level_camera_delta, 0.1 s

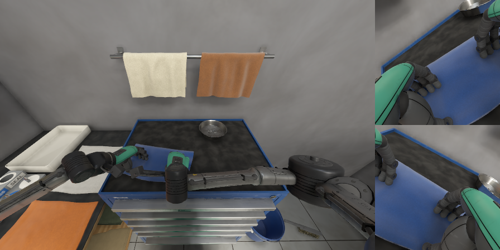R -66 448 287, -19 96 20, 10 -18 98, 53, tips 15 12 125, 21 80 126, 4 80 125, -13 80 122, -28 83 109. L -193 448 308, 24 96 12, -27 19 -94, 53, tips 15 -13 125, 21 -80 125, 4 -80 125, -13 -80 122, -27 -82 110. Base. Head 0 36. Camera 579, 0 61 79, 100 0 0

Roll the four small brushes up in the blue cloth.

R501502500495499501492t501507499i500495500m500498500r500494500l500494500 L500502500495500501504t499504499i500500500m500500500r500500500l500500500 B500500500 E499500
